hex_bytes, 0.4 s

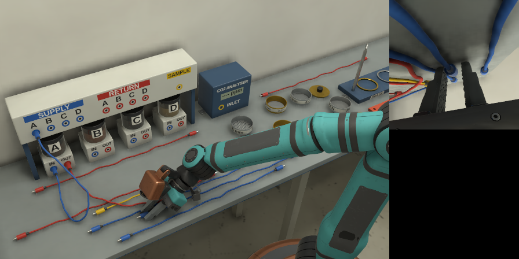R -136 1040 783, -71 61 -36, 45 0 -89, 20. Camera 1056, 0 67 74, 100 -1 0

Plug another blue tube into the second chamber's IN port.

7F88007FA800800800FA9
